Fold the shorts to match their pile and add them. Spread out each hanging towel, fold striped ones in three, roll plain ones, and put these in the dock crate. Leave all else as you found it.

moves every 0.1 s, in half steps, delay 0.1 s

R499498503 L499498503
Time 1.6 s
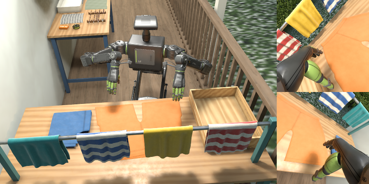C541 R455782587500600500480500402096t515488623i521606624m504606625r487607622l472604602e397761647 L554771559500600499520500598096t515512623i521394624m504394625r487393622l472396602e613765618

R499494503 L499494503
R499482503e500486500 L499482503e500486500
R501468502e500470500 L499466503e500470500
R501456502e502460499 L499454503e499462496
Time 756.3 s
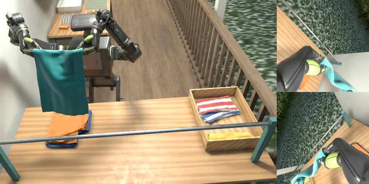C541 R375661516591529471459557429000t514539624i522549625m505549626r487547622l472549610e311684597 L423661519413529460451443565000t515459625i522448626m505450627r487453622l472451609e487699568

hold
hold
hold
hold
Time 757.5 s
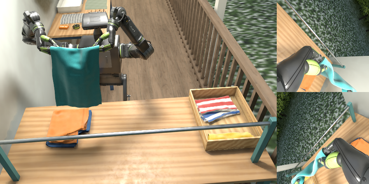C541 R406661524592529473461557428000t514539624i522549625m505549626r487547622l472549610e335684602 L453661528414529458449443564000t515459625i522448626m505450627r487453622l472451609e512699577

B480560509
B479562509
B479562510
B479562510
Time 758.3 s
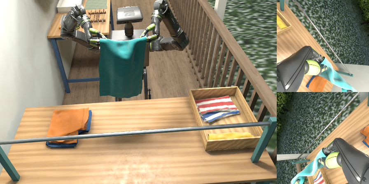C541 R461661539593529478464557426000t514539624i522549625m505549626r487547622l472549610e389684614 L508661546416529454446443561000t515459625i522448626m505450627r487453622l472451609e566699600

B489534505
B491525504
B495515502
L490498503 B498506501
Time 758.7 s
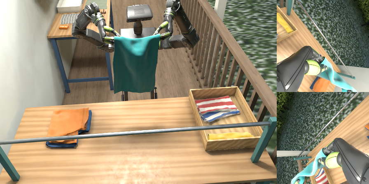C541 R474661543593529479465557426000t514539624i522549625m505549626r487547622l472549610e401685617 L521661551417529453445442561000t515459625i522448626m505450627r487453622l472451609e578699605

hold
hold
hold
hold
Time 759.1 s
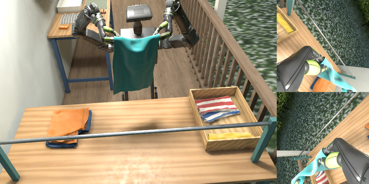C541 R472661543593529479465558426000t514539624i522549625m505549626r487547622l472549610e401684618 L519661550417530453445443561000t515459625i522448626m505450627r487453622l472451609e579699605

hold
hold
hold
hold
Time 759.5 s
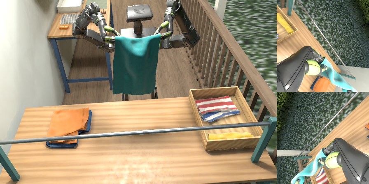C541 R473661543593529479465557426000t514539624i522549625m505549626r487547622l472549610e401684618 L520661551417529453445443561000t515459625i522448626m505450627r487453622l472451609e579699605

hold
R501498504
hold
hold
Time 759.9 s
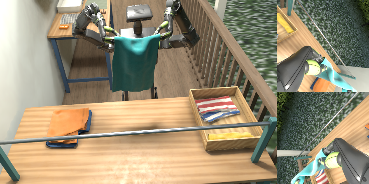C541 R473661543593529479465557426000t514539624i522549625m505549626r487547622l472549610e401684618 L520661550417529453445443561000t515459625i522448626m505450627r487453622l472451609e579699605

hold
hold
hold
hold
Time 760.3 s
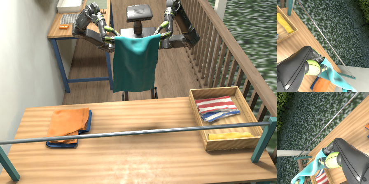C541 R473661543593529479465557426000t514539624i522549625m505549626r487547622l472549610e401684618 L520661550417529453445443561000t515459625i522448626m505450627r487453622l472451609e579699605

hold
hold
hold
hold
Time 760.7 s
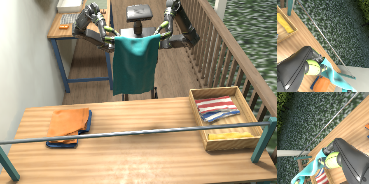C541 R473661543593529479465557426000t514539624i522549625m505549626r487547622l472549610e401684618 L520661550417529453445443561000t515459625i522448626m505450627r487453622l472451609e579699605

hold
hold
hold
hold
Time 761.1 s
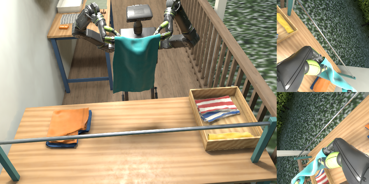C541 R473661543593529479465557426000t514539624i522549625m505549626r487547622l472549610e401684618 L520661550417529453445443561000t515459625i522448626m505450627r487453622l472451609e579699605

hold
hold
hold
hold
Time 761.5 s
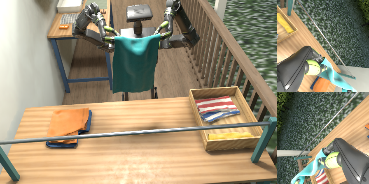C541 R473661543593529479465557426000t514539624i522549625m505549626r487547622l472549610e401684618 L520661550417529453445443561000t515459625i522448626m505450627r487453622l472451609e579699605

hold
hold
hold
hold
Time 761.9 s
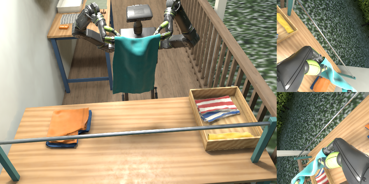C541 R473661543593529479465557426000t514539624i522549625m505549626r487547622l472549610e401684618 L520661550417529453445443561000t515459625i522448626m505450627r487453622l472451609e579699605

hold
hold
L501498504
hold
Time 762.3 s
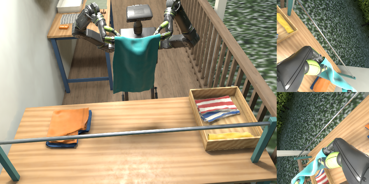C541 R473661543593529479465557426000t514539624i522549625m505549626r487547622l472549610e401684618 L520661551417529453445443561000t515459625i522448626m505450627r487453622l472451609e579699605

hold
hold
hold
hold
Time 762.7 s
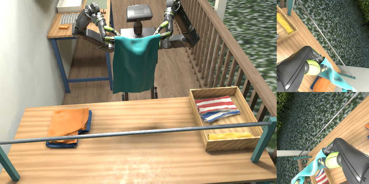C541 R473661543593529479465557426000t514539624i522549625m505549626r487547622l472549610e401684618 L520661551417529453445443561000t515459625i522448626m505450627r487453622l472451609e579699605

hold
R501502496 L503502495
R502506487498502501500 L505506484498502501500
R506512477 L509512470
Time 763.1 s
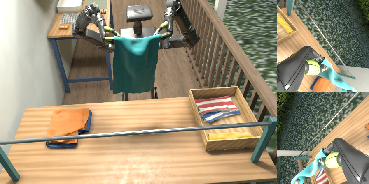C541 R473662542593529478465557426000t514539624i522549625m505549626r487547622l472549610e401685617 L520662549417529453445443561000t515459625i522448626m505450627r487453622l472451609e579700605

R508518470497502499500 L512516463496502499500
R507520469496504499500 L511520461496504499500
R505518469496504499500 L509520462
R506520471496504499500 L510520464496502501500
